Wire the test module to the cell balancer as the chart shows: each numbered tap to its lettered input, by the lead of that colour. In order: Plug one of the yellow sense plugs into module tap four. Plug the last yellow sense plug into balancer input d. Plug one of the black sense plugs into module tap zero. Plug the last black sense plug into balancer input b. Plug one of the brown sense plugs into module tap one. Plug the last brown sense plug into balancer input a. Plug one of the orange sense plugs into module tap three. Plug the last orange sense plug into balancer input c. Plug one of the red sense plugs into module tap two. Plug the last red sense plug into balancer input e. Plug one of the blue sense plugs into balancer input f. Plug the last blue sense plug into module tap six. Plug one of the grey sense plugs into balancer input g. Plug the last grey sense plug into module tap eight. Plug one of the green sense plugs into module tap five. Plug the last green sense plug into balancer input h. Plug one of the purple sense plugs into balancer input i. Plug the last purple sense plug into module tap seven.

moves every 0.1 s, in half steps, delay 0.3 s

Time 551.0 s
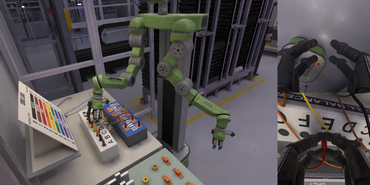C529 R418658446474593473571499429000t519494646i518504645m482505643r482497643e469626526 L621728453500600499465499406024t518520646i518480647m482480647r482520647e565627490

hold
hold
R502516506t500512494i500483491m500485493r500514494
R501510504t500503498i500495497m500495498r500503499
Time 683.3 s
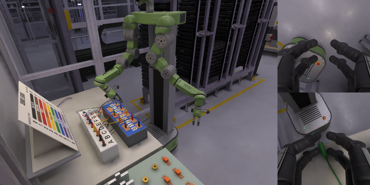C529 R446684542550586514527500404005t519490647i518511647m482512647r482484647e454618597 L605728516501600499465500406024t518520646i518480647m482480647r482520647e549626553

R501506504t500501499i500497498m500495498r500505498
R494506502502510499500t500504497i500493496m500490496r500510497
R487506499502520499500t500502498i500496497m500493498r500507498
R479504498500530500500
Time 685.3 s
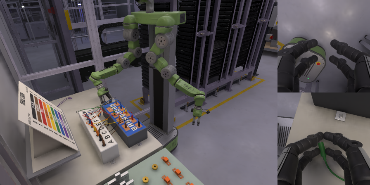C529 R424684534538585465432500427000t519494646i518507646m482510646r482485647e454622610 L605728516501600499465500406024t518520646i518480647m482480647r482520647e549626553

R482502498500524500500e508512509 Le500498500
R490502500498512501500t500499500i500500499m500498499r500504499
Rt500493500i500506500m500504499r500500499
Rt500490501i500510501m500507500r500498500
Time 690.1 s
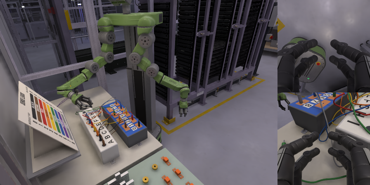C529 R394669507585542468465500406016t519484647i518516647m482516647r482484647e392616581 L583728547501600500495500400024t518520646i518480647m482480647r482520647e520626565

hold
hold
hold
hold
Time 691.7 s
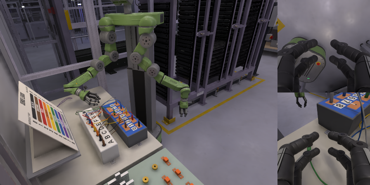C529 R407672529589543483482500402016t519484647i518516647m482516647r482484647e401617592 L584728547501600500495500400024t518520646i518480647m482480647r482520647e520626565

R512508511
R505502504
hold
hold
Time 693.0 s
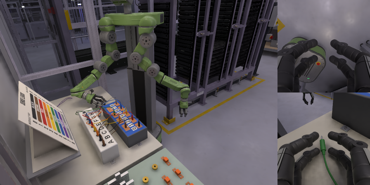C529 R413683535590541486484500401016t519484647i518516647m482516647r482484647e404623594 L584728547501600500495500400024t518520646i518480647m482480647r482520647e520626565

hold
Rt500506500i500494500r500506500
Rt500506500i500494500m500493499r500507499
Rt500506500i500494500m500494500r500508499
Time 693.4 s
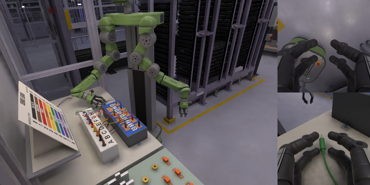C529 R413684535590542485484500401014t519485647i518515647m482516647r482484647e404623594 L584728547501600500495500400024t518520646i518480647m482480647r482520647e520626565

Ri500494500m500494500r500508499
Rt500501499i500498499m500498499r500504498
Rt500504498i500494497m500494497r500508496
hold
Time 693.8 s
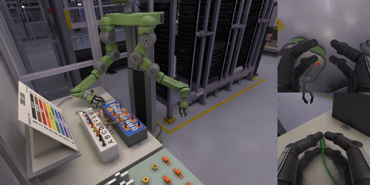C529 R413684535590542486484500401000t519494647i518508647m482508647r482487648e404623594 L584728547501600500495500400024t518520646i518480647m482480647r482520647e520626565

hold
hold
hold
hold
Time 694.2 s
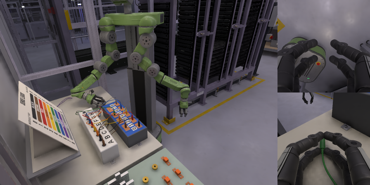C529 R413684535590542486484500401000t519494647i518507647m482506647r482487647e404623594 L584728547501600500495500400024t518520646i518480647m482480647r482520647e520626565

hold
R500500500t500503498i500496498
hold
hold
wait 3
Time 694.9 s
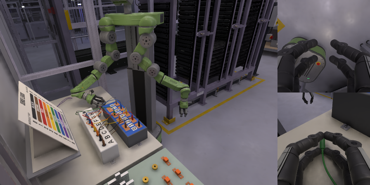C529 R413684535590542486484500401000t519494646i518507647m482506647r482487647e404623594 L584728547501600500495500400024t518520646i518480647m482480647r482520647e520626565

Rt500502499
Rm500495498
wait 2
Rt500500499i500499499m500498498r500506498
Rt500495500i500504500m500503499r500502499
Rt500492500i500508500m500506500r500499500
Rm500506500
Rm500505500r500498499
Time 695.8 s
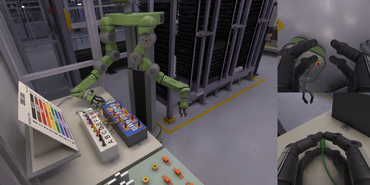C529 R413684535590542486484500401000t519493646i518507646m482507646r482488647e404623594 L584728547501600500495500400024t518520646i518480647m482480647r482520647e520626565

Rr500498500
R497500502i500500501m500501500r500498500
R495502503t500502500i500498500m500499500r500500501
Rt500504500i500495500m500496500r500504500
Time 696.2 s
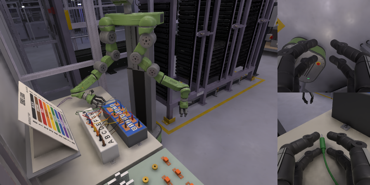C529 R413684535590542486484500401013t519486646i518514646m482514646r482487646e404623594 L584728547501600500495500400024t518520646i518480647m482480647r482520647e520626565

Rt500504500i500494499
Rt500504500i500495500m500496500r500505500
Rt500504500i500495500m500496500r500506500
Rt500504500i500496500m500496500
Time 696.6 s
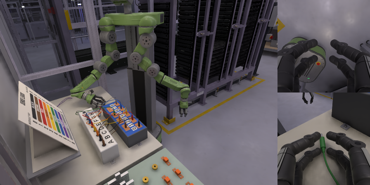C529 R413684535590542486484500401006t519489646i518511647m482511646r482487647e404623594 L584728547501600500495500400024t518520646i518480647m482480647r482520647e520626565

Rt500504500i500496500m500496500r500507499
Rt500501500i500498499m500498499r500505498
Rt500504498i500493497m500493497r500510496
Rt500505498i500492497m500492497r500511496
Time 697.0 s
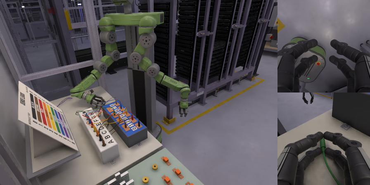C529 R412684536590542486484500401000t519493647i518507647m482509647r482488648e404623594 L584728547501600500495500400024t518520646i518480647m482480647r482520647e520626565

Rt500508496i500487494m500488495r500516493
Rt500509496i500486493m500486494r500518492
Rt500510495i500485492m500486493r500519491
Rm500486493
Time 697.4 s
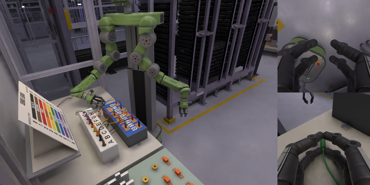C529 R412684536590542486484500401000t519494646i518506647m482507646r482489648e404623594 L584728547501600500495500400024t518520646i518480647m482480647r482520647e520626565

hold
Ri500485493
hold
hold
R497494499499498503500
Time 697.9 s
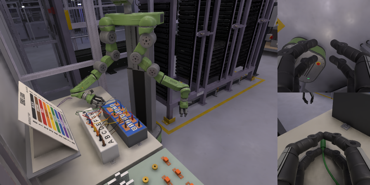C529 R413684536590542486484500401000t519494646i518505646m482506646r482489647e404623594 L584728547501600500495500400024t518520646i518480647m482480647r482520647e520626565

R494484499500494507500
R487470495503490518500r500519492
R479460490502484528500
R471450483501478536500
R471448479501474540500
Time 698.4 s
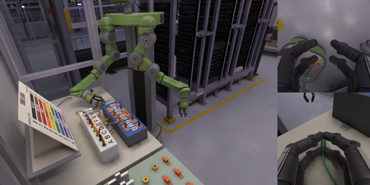C529 R412682535589545488487500401000t519494646i518505646m482506646r482490647e404622594 L584728547501600500495500400024t518520646i518480647m482480647r482520647e520626565

R472448470500474542500m500485493
R478450464498474543500
R480450458495474545500
R485450454493474543500
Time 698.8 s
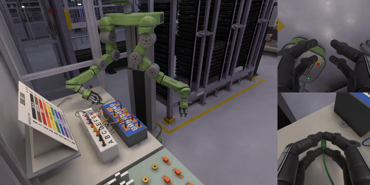C529 R406673532574567502503500400000t519494646i518505646m482507646r482491647e405615591 L584728547501600500495500400024t518520646i518480647m482480647r482520647e520626565

R489452452491472543500e517470469
R491452448487472545500e523472470
R493454444486472546500e525480473
R495458440483472546500e528490473
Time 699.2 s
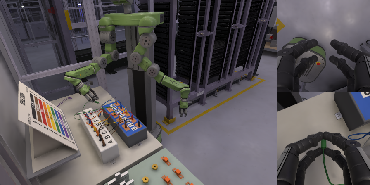C529 R401663523549587511521500402000t519494646i518505646m482507646r482491647e407609585 L584728547501600500495500400024t518520646i518480647m482480647r482520647e520626565

R497460436479470544500
R498460433476470543500
R502462428475472544500
R507466425472472544500
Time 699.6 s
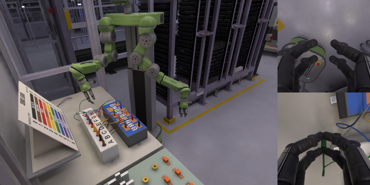C529 R398654508512599506544500410000t519494646i518505646m482507646r482491648e413605577 L584728547501600500495500400024t518520646i518480647m482480647r482520647e520626565

R513474423470470540500
R520482420467470537500
R531492425474476530500
R537498431480484521500
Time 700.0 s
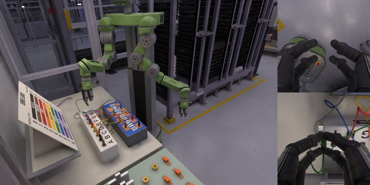C529 R398647494486599490559500420000t519494646i518505646m482507646r482491648e418608573 L584728547501600500495500400024t518520646i518480647m482480647r482520647e520626565

R531502450488492511500
R519504468
R508502487
R502500499
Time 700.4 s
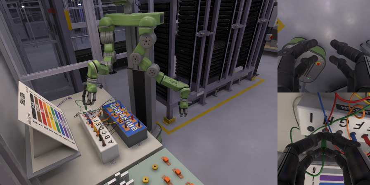C529 R404645478471591472571501429000t519494646i518505646m482507646r482491647e424613569 L584728547501600500495500400024t518520646i518480647m482480647r482520647e520626565

hold
hold
hold
R492496506497500499500
